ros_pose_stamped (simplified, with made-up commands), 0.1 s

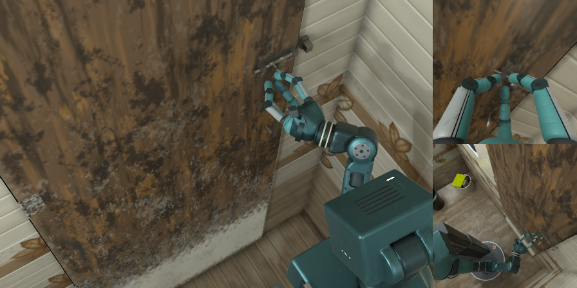R 224 524 1310, 0 100 0, 100 0 0, 17, tips 0 -16 153, 15 9 153, -15 9 153. Camera -320 -106 2506, 25 41 -87, 86 -52 0
pose: {position: {x: 0.2241, y: 0.5240, z: 1.3104}, orientation: {x: -0.500, y: -0.500, z: -0.500, w: 0.500}}
gripper: {position: 0.0169}
thumb: {thumb_x: 0.0000, thumb_y: -0.0158, thumb_z: 0.1528}
index: {index_x: 0.0149, index_y: 0.0086, index_z: 0.1530}
middle: {middle_x: -0.0149, middle_y: 0.0086, middle_z: 0.1530}

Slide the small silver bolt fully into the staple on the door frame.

pose: {position: {x: 0.2274, y: 0.5363, z: 1.3033}, orientation: {x: -0.501, y: -0.500, z: -0.500, w: 0.500}}
gripper: {position: 0.0064}
thumb: {thumb_x: 0.0000, thumb_y: -0.0098, thumb_z: 0.1528}
index: {index_x: 0.0099, index_y: 0.0056, index_z: 0.1530}
middle: {middle_x: -0.0099, middle_y: 0.0056, middle_z: 0.1530}
